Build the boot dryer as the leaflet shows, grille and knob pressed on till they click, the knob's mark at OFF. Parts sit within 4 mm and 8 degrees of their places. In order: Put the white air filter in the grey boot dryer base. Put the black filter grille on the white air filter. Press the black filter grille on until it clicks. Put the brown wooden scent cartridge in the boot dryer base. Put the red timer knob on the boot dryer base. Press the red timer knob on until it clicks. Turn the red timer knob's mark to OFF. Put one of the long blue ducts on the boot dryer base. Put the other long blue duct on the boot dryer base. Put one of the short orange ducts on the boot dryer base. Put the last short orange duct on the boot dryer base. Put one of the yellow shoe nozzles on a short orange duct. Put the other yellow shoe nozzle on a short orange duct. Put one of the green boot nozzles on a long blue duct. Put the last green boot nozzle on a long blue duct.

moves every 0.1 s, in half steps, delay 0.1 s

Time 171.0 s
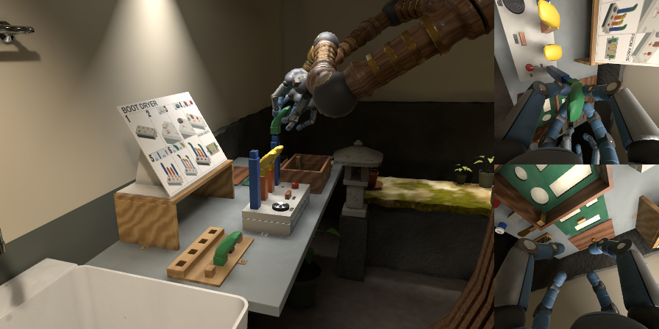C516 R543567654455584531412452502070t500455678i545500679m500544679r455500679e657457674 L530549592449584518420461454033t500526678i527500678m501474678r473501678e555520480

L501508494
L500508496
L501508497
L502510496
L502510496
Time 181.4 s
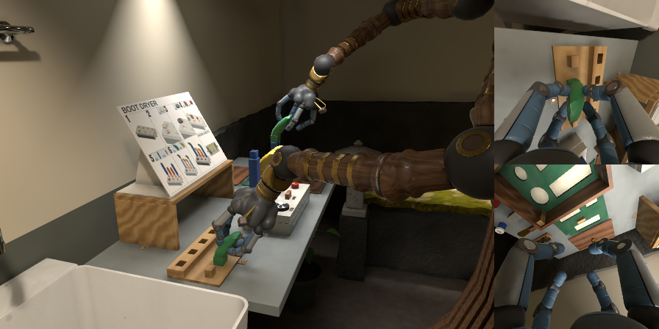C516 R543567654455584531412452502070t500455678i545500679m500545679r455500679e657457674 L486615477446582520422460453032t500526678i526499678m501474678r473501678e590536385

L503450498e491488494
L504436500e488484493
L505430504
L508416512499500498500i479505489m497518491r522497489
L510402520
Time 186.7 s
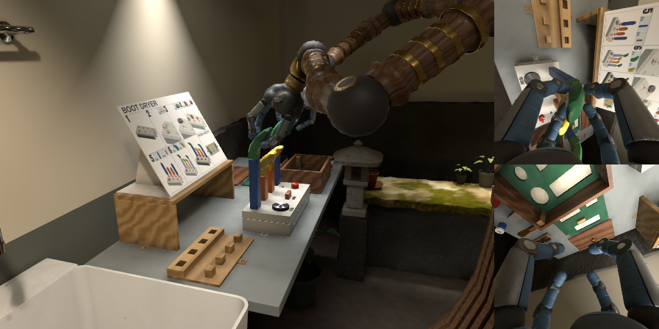C516 R543567654455584531412452502070t500455678i545500679m500545679r455500679e657457674 L510557536449584518420461454052t500537678i537501678m501465678r464501678e552519420

Lm499494501
hold
Li500499500
L510486493
L521466489
L530452488
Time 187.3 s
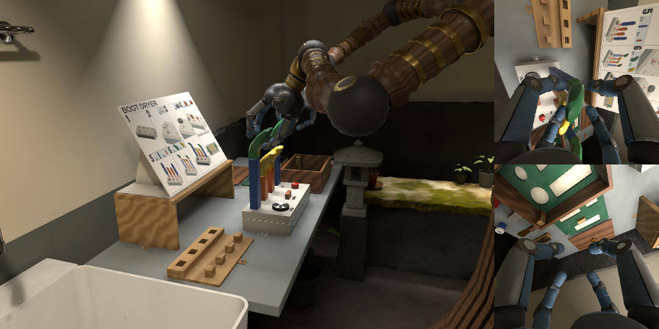C516 R543567654455584531412452502070t500455678i545500679m500545679r455500679e657457674 L511556535449584519420461454062t500541678i540500679m500460679r459500679e552519420

L536446486t500501500i502500500m500498500r499500500
L545444485502500499500t500506500i507500500m500493500r493500500
L557442485504500500500t500512500i513500500m500487500r488500500
L560434490506502498500t500512500i513500500m500487500r487500500e489484505
L555424500507502500500i509500500m500491500e464440504
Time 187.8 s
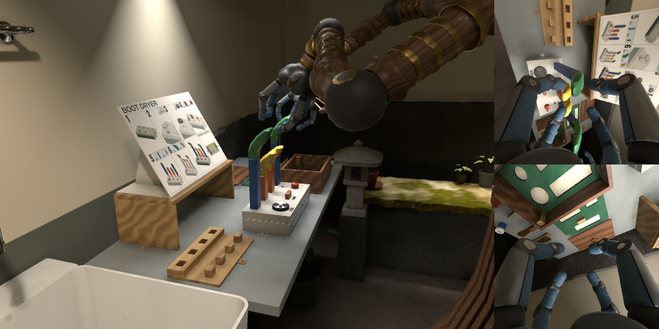C516 R543567654455584531412452502070t500455678i545500679m500544679r455500679e657457674 L522541532449583521420462453073t500547678i546500679m500454679r454500679e550516419

L537428509509502499500e453410501
L514442515506502498500e463428502
L503464512503502498500
L500484504
hold
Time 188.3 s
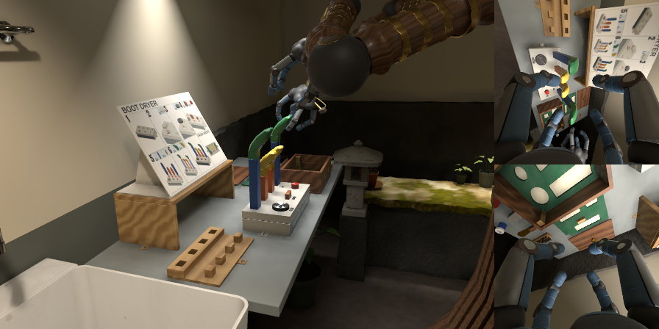C516 R543567655455584531412452502070t500455678i545500679m500545679r455500679e657457674 L530525535450582526419466453090t500555678i555500679m500445679r445500679e542501421

hold
hold
hold
hold
hold
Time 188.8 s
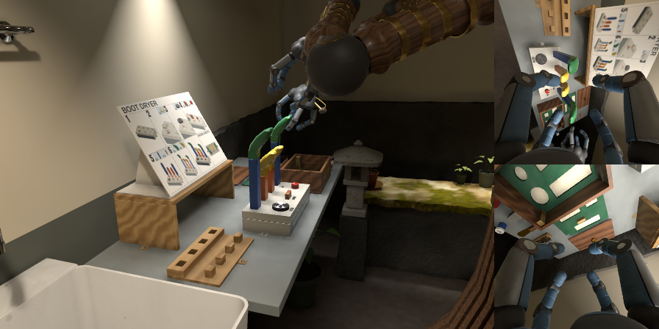C516 R543567654455584531412452502070t500455678i545500679m500545679r455500679e657457674 L530525535450582527419466453090t500555678i555500679m500445679r445500679e542501421

hold
hold
hold
hold
hold
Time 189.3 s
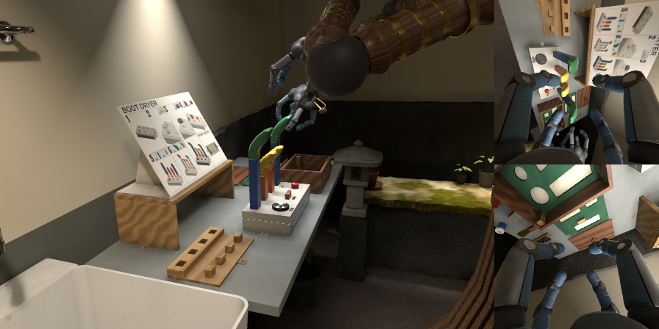C516 R543567654455584531412452502070t500455678i545500679m500545679r455500679e657457674 L530525535450582527419466453090t500555678i555500679m500445679r445500679e542501421

done
